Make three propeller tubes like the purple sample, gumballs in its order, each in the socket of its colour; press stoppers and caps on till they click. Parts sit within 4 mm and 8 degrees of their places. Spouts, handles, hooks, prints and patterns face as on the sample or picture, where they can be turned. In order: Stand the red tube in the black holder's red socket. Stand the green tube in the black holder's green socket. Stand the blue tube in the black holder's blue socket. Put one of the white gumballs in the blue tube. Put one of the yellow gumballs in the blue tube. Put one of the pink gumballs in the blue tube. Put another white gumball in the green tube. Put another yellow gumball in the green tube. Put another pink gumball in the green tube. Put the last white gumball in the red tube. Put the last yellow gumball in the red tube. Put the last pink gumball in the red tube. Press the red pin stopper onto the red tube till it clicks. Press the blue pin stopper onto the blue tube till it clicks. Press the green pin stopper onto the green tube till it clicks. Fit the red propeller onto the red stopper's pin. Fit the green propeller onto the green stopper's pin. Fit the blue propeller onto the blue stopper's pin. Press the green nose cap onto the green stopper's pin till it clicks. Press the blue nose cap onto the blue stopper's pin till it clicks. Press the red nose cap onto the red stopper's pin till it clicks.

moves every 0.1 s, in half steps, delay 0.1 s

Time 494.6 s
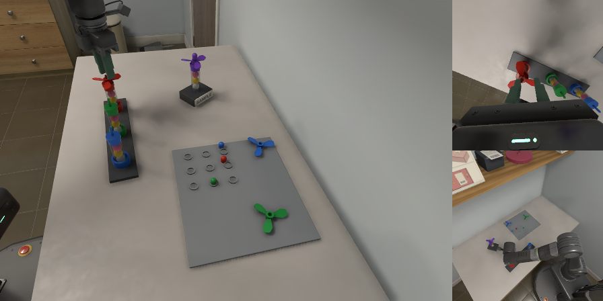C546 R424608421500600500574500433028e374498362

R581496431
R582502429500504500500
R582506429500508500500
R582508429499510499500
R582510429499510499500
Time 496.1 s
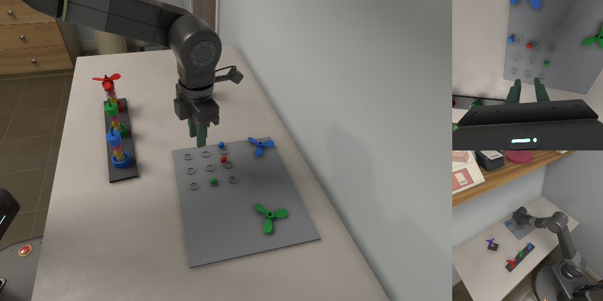C546 R491618366500600500548500412028e415514347

R578524431501516499500
R579526432500516497500
R579526432499514499500
R578528434500512500500
R575530434500512500500
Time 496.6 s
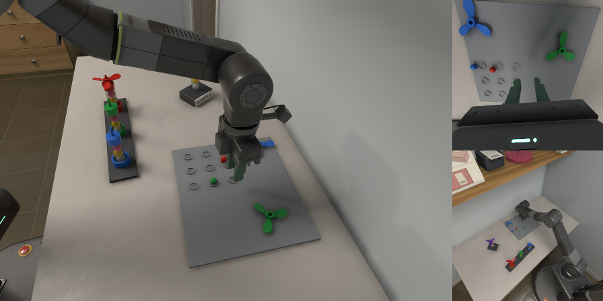C546 R513625348499600500535500406028e432529340

R566532442499510499500
R556530452500506497500
R540524464500504497500
R523518478500504500500
R510510490
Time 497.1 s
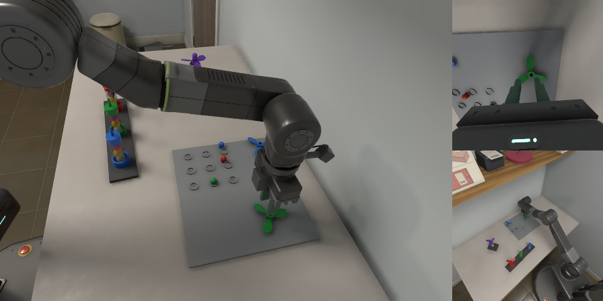C546 R529633335500600500528500404028e442543335

R503504497
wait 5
R497498500
hold
hold
R497506500
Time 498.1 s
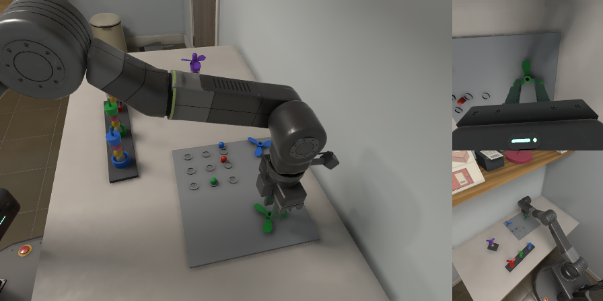C546 R529634334499600500527500404028e442544335

R497516500
R497520500
R497516500
R499508499
R499504499
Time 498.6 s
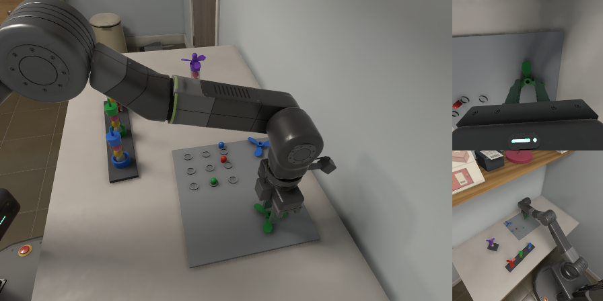C546 R529638334499600500527500404028e443546335

hold
hold
R500498500501500499486
hold
hold
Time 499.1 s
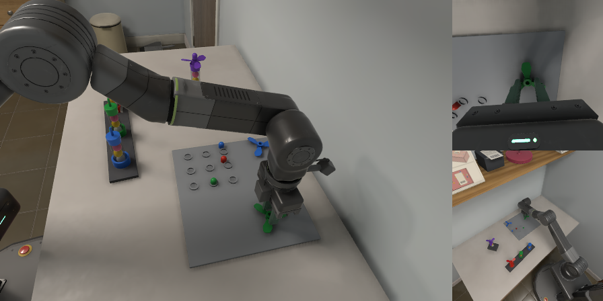C546 R530639334500600501527501404028e443546335

hold
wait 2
R497498500
hold
R497496500
R493486501499500499495
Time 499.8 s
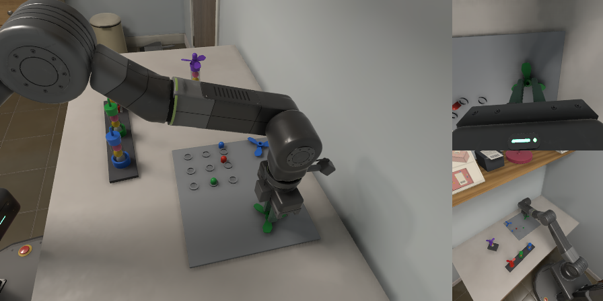C546 R529639334500600501527501404017e443545335

R484474507
R463460522500500500500
R443450536
R427446545
R418450551499498501500
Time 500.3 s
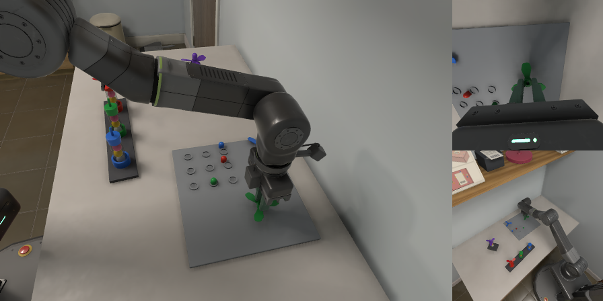C546 R522631339501600500527500404017e437535337

R414456552499494501500
R413460553501492501500
R413462553501490501500
R414464555500486500500
R413466553500484500500
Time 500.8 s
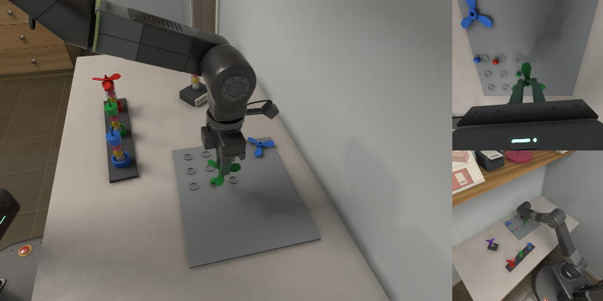C546 R497619355500600500534500406017e415513344

R411466555501482501500
R411468555501480501500
R411470555500480500500
R411472555500480500500
R411474555500478503500
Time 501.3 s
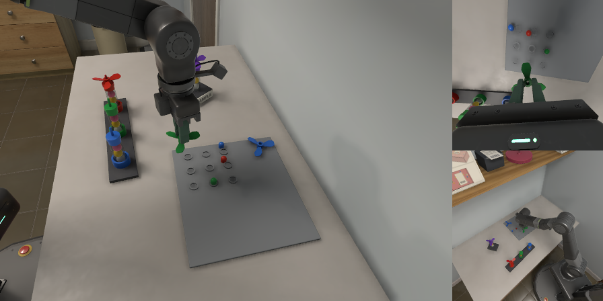C546 R473611370501600500550499413017e397501347

R411476555500478503500
R408478555501480501500
R408478555500480500500
R410482556500482500500
R410486556501484501500
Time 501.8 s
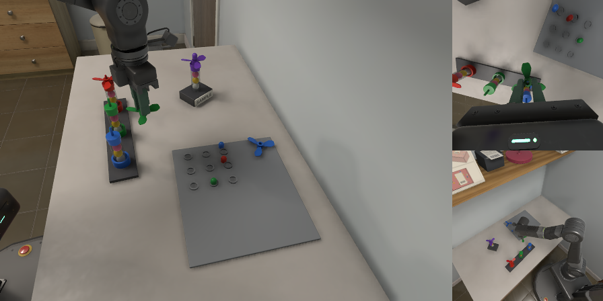C546 R449605385500600499566499425017e380495348

R413490553501486501500
R424498545501488501500
R440504536500490500500
R461508523500494500500
R479510512501496501500
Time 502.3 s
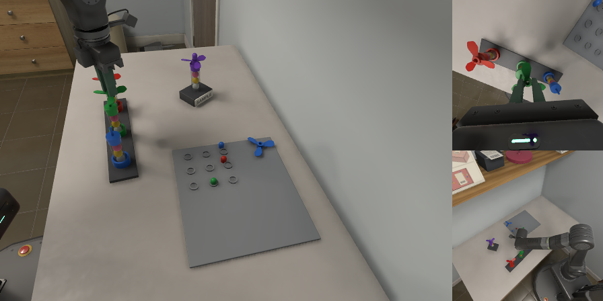C546 R430604397500600499574499433017e372493349

R490508504
hold
hold
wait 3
R501500496
hold
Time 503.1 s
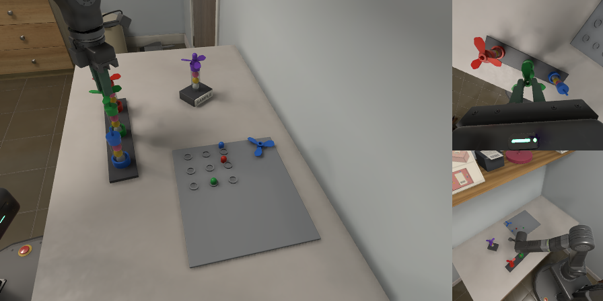C546 R427606399500600500575500434017e371493350

hold
hold
R499502499
R500506497
R500512497
R499516499
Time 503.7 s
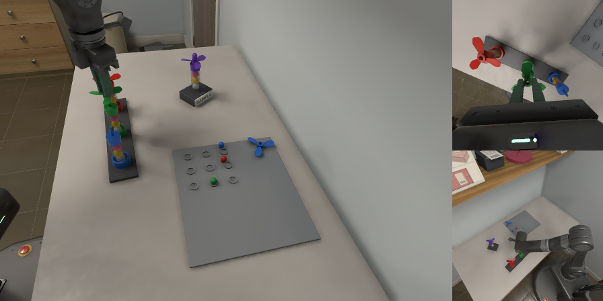C546 R428607399500600500575500434017e372493351

R499522499
R499526499
R500522497
R500514497
R500506497
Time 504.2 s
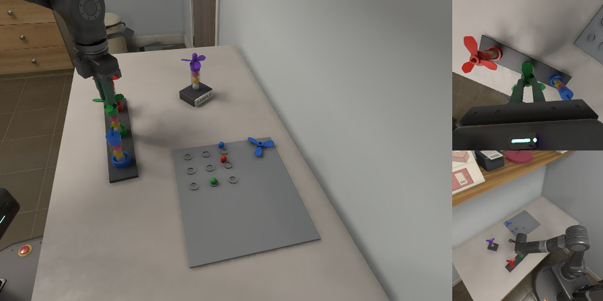C546 R428613399500600500575500434017e374495353

hold
R499498499
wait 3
R499498499500500500511
hold
hold
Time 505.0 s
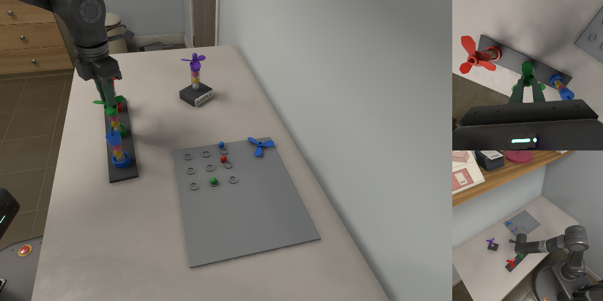C546 R428613399500600500575500434019e374495354

hold
R499492499
R499480499
R511472497
R531470495
